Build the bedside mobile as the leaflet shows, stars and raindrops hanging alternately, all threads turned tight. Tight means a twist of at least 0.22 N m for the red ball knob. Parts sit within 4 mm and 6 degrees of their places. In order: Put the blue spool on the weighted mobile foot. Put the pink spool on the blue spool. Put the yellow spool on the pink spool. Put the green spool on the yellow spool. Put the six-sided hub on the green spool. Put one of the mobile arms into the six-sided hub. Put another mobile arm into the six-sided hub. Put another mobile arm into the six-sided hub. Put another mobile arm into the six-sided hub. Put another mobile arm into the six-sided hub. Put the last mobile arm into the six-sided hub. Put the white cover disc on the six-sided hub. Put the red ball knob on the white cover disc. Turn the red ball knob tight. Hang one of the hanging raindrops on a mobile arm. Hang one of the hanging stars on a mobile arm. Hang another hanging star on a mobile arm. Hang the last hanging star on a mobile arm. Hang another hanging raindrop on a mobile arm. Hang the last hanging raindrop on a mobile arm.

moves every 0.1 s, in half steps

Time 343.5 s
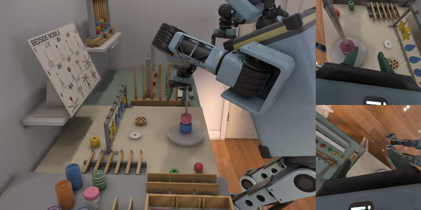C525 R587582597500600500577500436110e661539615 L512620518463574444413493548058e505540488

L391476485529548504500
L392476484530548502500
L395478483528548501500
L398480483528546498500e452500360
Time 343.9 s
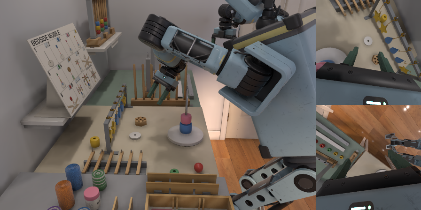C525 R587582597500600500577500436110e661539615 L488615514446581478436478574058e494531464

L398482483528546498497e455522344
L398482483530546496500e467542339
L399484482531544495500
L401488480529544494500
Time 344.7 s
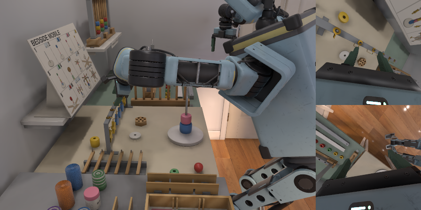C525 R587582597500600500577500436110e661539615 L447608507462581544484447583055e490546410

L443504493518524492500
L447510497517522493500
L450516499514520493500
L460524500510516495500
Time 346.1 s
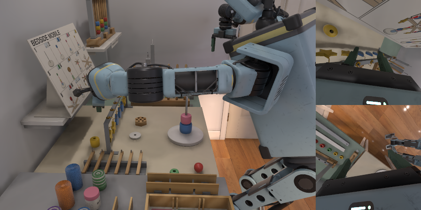C525 R587582597500600500577500436110e661539615 L431614506480575563496435576055e488556412

hold
hold
L492522503504502501500
L485542508511502502500
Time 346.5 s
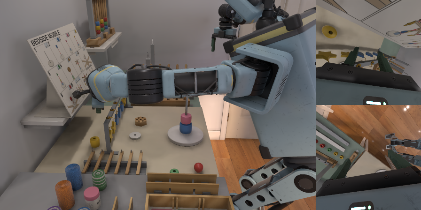C525 R587582597500600500577500436110e661539615 L430618507480573565497433574055e488557412

L481554510517500502500
L479556509520498499500
L478554507518494494500
L478550507516488490500
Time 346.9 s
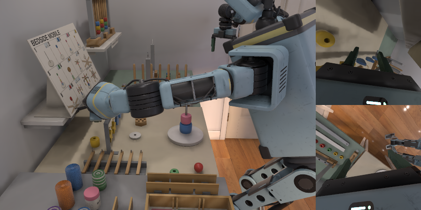C525 R587582597500600500577500436110e661539615 L426628509480565573494425566055e488568415

L478544507513480485500
L480540504510474479500e499518523
L485532503506472478500
L486526501501470477500
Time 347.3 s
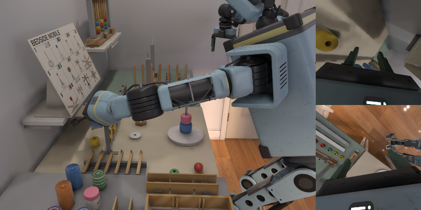C525 R587582597500600500577500436110e661539615 L422638510475563573469423556055e487573420

L486524498498470477500
L486518498497472479500
L485520495493470481500
L484520497492468482500
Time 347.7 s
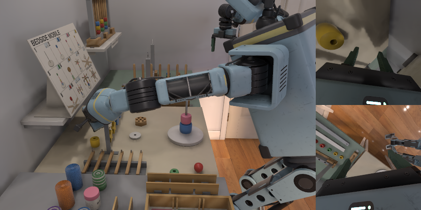C525 R587582597500600500577500436110e661539615 L418642509470570565445432548055e486570425

L485520495489466485500
L487522494488466487500
L485520493485466487500
L487518491482466487500e499474552
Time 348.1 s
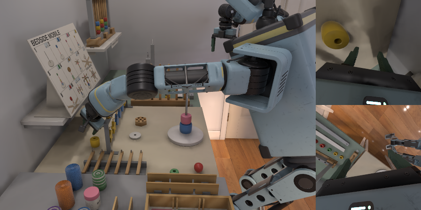C525 R587582597500600500577500436110e661539615 L415647508463579549428443539055e484563436

L489514491484466488500e501482548
L493518486484464488500e502492544
L495512488485462487500e503498539
L499514486488462487500e502506534
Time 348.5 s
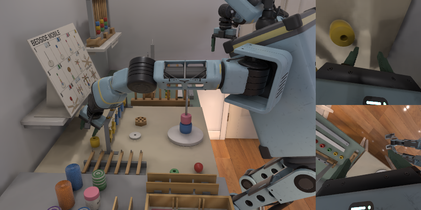C525 R587582597500600500577500436110e661539615 L414650505461587529414454523055e485561445

L502512486489462488500e504510522
L505512485491462489500e503514518
L509512484492462488500e502518513
L512510486495462488500e503518508
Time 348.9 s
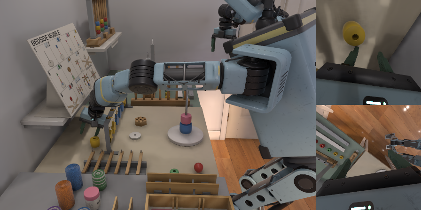C525 R587582597500600500577500436110e661539615 L415652502463592512407463500055e485564449

L513508485498460487500e503518503
L517510483499462486500e503518500
L517508483501468487500e501518493
L515508486501476490500
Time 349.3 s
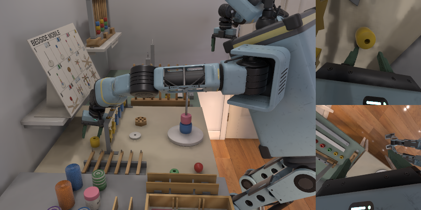C525 R587582597500600500577500436110e661539615 L419654498470595503407472475055e485568449

L508506491500486494500
hold
hold
hold
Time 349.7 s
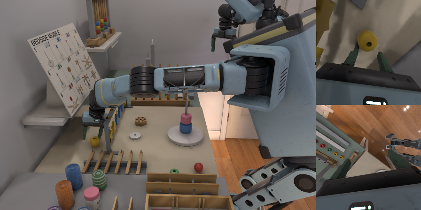C525 R587582597500600500577500436110e661539615 L419655498472596501408473471055e485569449

L507502495501494496500
L512504489502486491500
L514506483502484489500
L514506481501486487500
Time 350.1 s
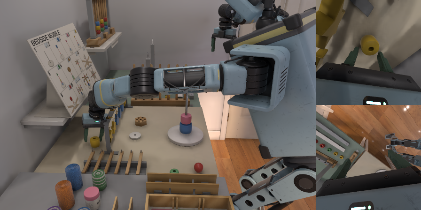C525 R587582597500600500577500436110e661539615 L422656495478598500409480463055e485569448

L513506479499488489500
L513506479501490490500
L511504478501492490500
L509502481501492490460
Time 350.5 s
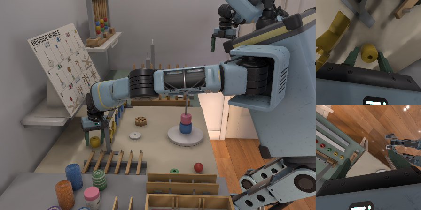C525 R587582597500600500577500436110e661539615 L424657491486599499411487456055e485570446

L505502488500494494460
L501502496498498499460
L501502498498500499460
L500502500500500500490
